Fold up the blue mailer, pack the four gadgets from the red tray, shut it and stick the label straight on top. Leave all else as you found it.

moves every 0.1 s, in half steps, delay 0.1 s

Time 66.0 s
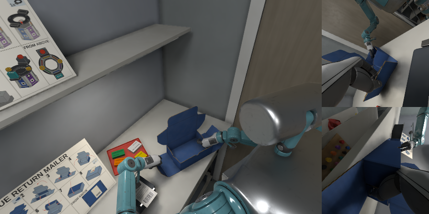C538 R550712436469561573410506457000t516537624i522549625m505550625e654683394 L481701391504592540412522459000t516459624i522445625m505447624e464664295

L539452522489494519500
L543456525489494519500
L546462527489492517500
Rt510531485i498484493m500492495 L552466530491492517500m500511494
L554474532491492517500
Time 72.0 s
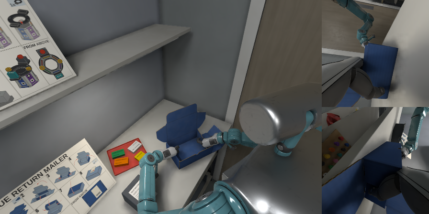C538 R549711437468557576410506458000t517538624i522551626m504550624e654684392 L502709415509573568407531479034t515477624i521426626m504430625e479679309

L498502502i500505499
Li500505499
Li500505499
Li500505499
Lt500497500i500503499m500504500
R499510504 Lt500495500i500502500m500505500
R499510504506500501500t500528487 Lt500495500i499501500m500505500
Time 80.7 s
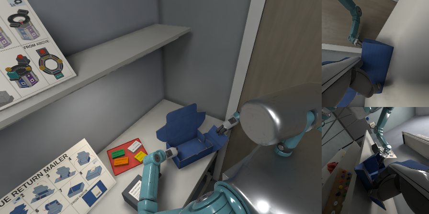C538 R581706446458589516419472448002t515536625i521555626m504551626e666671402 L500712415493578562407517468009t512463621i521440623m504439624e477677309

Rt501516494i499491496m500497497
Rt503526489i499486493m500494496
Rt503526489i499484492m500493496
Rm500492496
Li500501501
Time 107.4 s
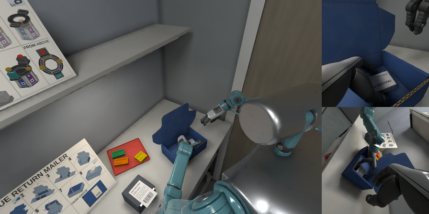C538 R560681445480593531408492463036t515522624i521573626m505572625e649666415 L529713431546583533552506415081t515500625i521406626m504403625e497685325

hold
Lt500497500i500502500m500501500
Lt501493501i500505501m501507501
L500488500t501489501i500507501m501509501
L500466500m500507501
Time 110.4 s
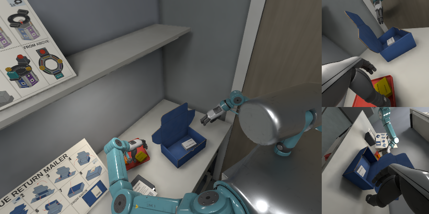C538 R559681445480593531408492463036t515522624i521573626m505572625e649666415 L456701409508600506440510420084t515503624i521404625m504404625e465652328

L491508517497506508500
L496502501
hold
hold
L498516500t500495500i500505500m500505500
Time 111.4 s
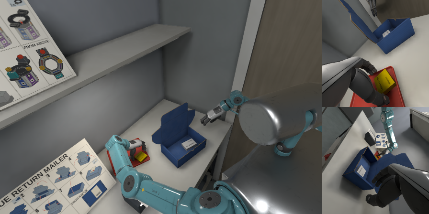C538 R560681445480593531408492463036t515522624i521573626m505572625e649666415 L453710413504600504436505423071t515497625i521411625m504410625e469652335

L500518500t500496500i500505500m500505500
Lt500496500i500505500m500505500
Li500505500m500505500
Lt500495500i500505500m500505500
Li500505500m500505500
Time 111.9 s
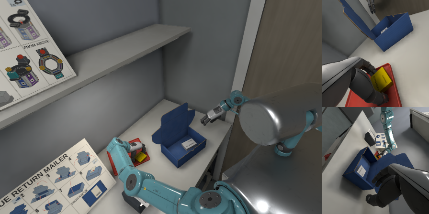C538 R560681445480593531408492463036t515522624i521573626m505572625e649666415 L453713413503600504436505423061t516494624i521418625m504418625e470653336

Lt499495500i500505500m500505500
Lt499495500i500505500m500505500
Lt499495500i500505500m500505500
L500500500t500498500i500501500m500501500
L500484500t500493500i500502499m500501499
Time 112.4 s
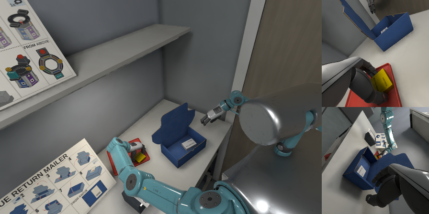C538 R560681445480593531408492463036t515522624i521573626m505572625e649666415 L453713413503600503436505423054t515492624i521424626m504423626e470653336

L500462498t500489500i500504499m500502499
L503444490500496500500t500488499i500506499m500503499
L507442479502492500500t500488499i500507499m500505499e465496440
L514454460502484498500i500508499
L525468441502476498500
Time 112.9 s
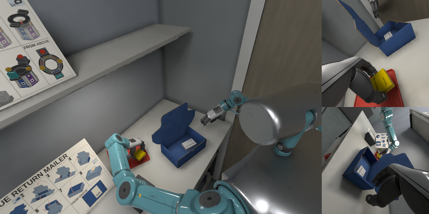C538 R560680445480593531408492463036t515522624i521573626m505572625e649666415 L454702410502600504439505421052t515490624i521424625m504423625e465652328

L537472433504470499500
L555468432505468497500
L572464438505466497500
L586462450507466497500
L596464468507466495500
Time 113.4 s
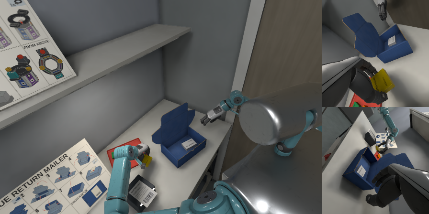C538 R559681445480593531408492463036t515522624i521573626m505572625e649666415 L469692392501600509468509406052t515490624i521424625m504423625e457651294

L603468487505464495500
L602474507503464494500
L597482527501464494500
L588488546499464496500
L578494560498462498500t502489499
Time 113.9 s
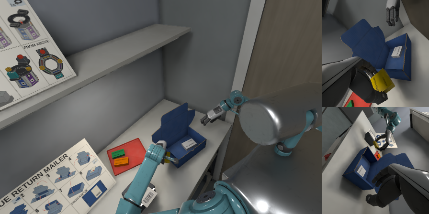C538 R559681445480593531408492463036t515522624i521573626m505572625e649666415 L495687395501599512501512401052t515490624i521424625m504423625e462660303

L568502573496462499500
L556510581492464499500
L544514580492468499500
L532514566494474499500
L520510543496484499500
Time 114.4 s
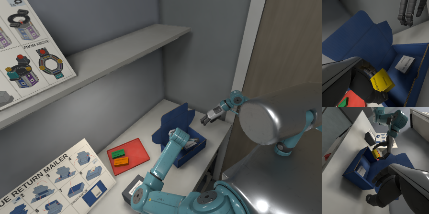C538 R560681445480593531408492463036t515522624i521573626m505572625e649666415 L509689415499600506531506405052t516491624i521424625m504423625e478668331

L507504519
L501500506500498500500
L500500500t499488499
hold
L498510500
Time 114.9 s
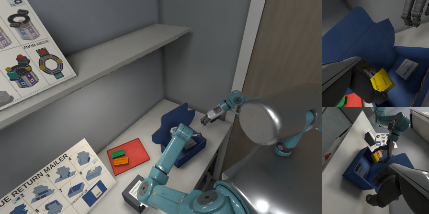C538 R560681445480593531408492463036t515522624i521573626m505572625e649666415 L510689417499600505534505406052t516490624i521424625m504423625e480668334

L498528500e497506491
L498550500e498512486
L498564500
L498570500
L500572500
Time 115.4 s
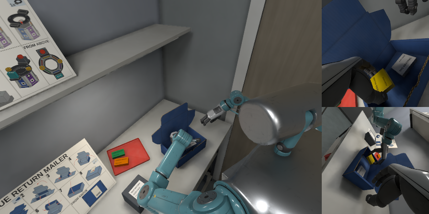C538 R559681445480593531408492463036t515522624i521573626m505572625e649666415 L509702417499600505534505406052t515490624i521424625m504423625e481672330

L500564498
L502546498
L500528500
hold
hold
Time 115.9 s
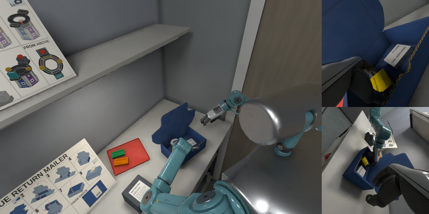C538 R560681445480593531408492463036t515522624i521573626m505572625e649666415 L510713417499600505534505406052t515490624i521424625m504423625e483675328

hold
Lt501494500i500504500m500502500
Lt500499500i500501500m500501500
Lt500501500i500499500m500499500
Lt500502500i500498500m500498500
Lt500502500i500498500m500497500
Lt500502500i500497500m500497500
Lt500507500i500490500m500490500
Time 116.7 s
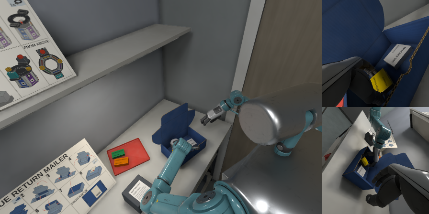C538 R559681445480593531408492463036t515522624i521573626m505572625e649666415 L510713417499600505534505406058t516493624i521421625m504420625e483675328

Lt500508500i500490500
Lt500508500
Lt500503500
Lt500498500
Lt500495500
L500490500t500495500
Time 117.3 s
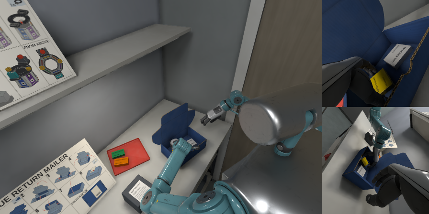C538 R559681445480593531408492463036t515522624i521573626m505572625e649666415 L509713417499600505534505406074t515500624i521412625m504411625e483675327

L500468500t500496500
L500440498
L505414495e485472522
L499408482500500502500e477468517
L482420459
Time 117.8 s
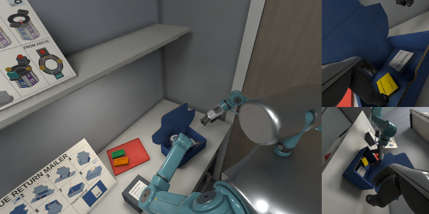C538 R559681445480593531408492463036t515522624i521573626m505572625e649666415 L510699416499600505534505406070t516496624i521412625m504411625e480670331

L461442439498502502500
L442462426498504502500
L431480425498504502500
L419494433500506502500
L409506448500508500500
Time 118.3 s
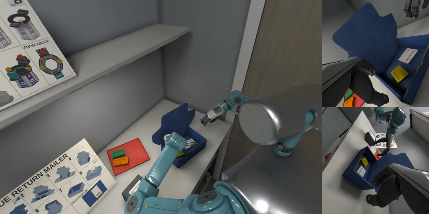C538 R559681445480593531408492463036t515522624i521573626m505572625e649666415 L496687399497600505532506405069t516496624i521412625m504411625e467665313

L402516463498508498500e459460411
L398524476498508498500
L398530491500510498500
L398532503500510498500
L397530513500508498500
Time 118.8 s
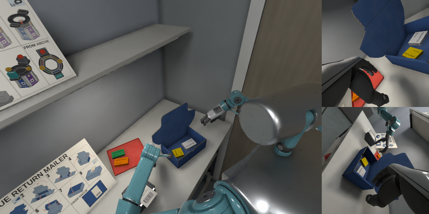C538 R560681445480593531408492463036t515522624i521573626m505572625e649666415 L470693392499600505523505403069t516496624i521412625m504411625e459656296

L396530520500506500500
L397526527502506500500
L400524529502506500500
L400520533500506502500
L410516533500504502500
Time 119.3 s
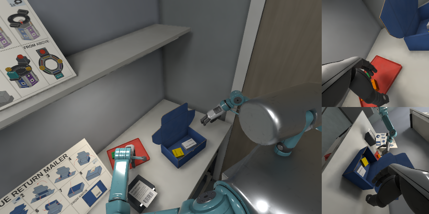C538 R559681445480593531408492463036t515522624i521573626m505572625e649666415 L443700398501600505517505402069t516496624i521412625m504411625e459655303

L427512525500504502500
L451508517
hold
hold
L500500500
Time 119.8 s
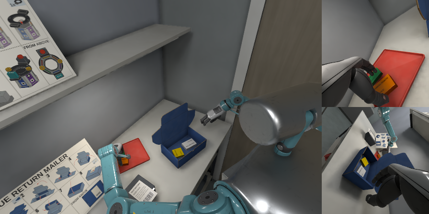C538 R559681445480593531408492463036t515522624i521573626m505572625e649666415 L430702404500600505515505401069t516496624i521412625m504411625e460654312

hold
hold
L498514500t499494500i500505500m500505500
L496530499
L496540499t500494500i500505500m500505500
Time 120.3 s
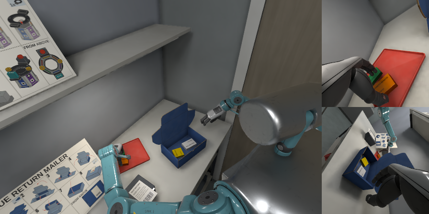C538 R560681445480593531408492463036t515522624i521573626m505572625e649666415 L429705403500600505515505401062t515492624i521415625m504415625e461655312

L498540500t500495500i500505500m500505500
L500536500t500495500i500505500m500505500
L500528500i500505500m500505500
L500518500t500496500i500505500m500505500
Lt500496500i500505500m500505500
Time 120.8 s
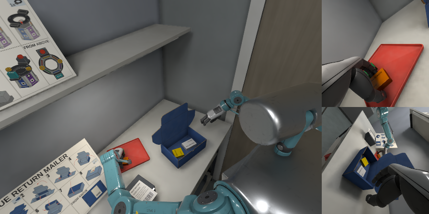C538 R559681445480593531408492463036t515522624i521573626m505572625e649666415 L429713404500600505515505401050t515486624i521422625m504421626e462658314

Lt500496500i500505500m500505500
Lt500496500i500505500m500505500
L500502500t500496500i500505500m500505500
Lt500495500i500505500m500506500
Lt500499500i500501500m500501500
Lt500495499i500502499m500501499
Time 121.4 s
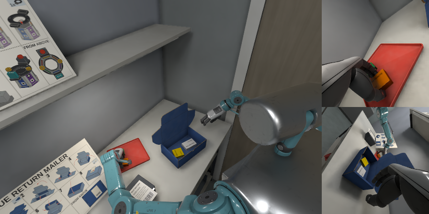C538 R560681445480593531408492463036t515522624i521573626m505572625e649666415 L429713403500600505515505401041t515484624i521428626m504428626e462658314

L500500500t501491499i500504499m500502499
L500482500t501488499i499506499m500503499
L500460500502502500500t501489499
L509444497t501489499i499507499m500505499
L522440491500504500500i500508499
L552446480500510500500
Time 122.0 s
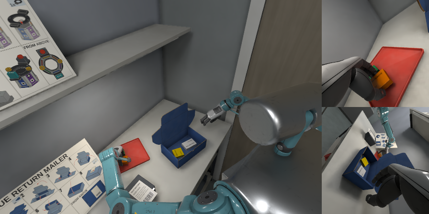C538 R559681445480593531408492463036t515522624i521573626m505572625e649666415 L430704403500600505514505401039t515482624i521429625m504428626e460655310

L578456469502514500500t500489498e485486439
L592464466502516500500e487488437
L596466466502516498500e492488448
L598470470500518498500e494490459
L599468475500518500500
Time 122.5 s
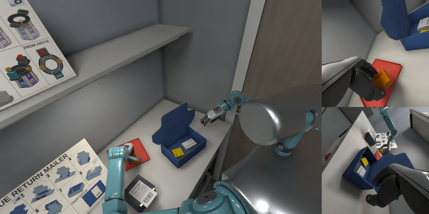C538 R559681445480593531408492463036t515522624i521573626m505572625e649666415 L452693395500600507501507400039t515482624i521429626m504429626e457652296

L602472481500518500500
L603474489500518500500
L605480500498518498500
L603484512498516498500
L601490526500514500500
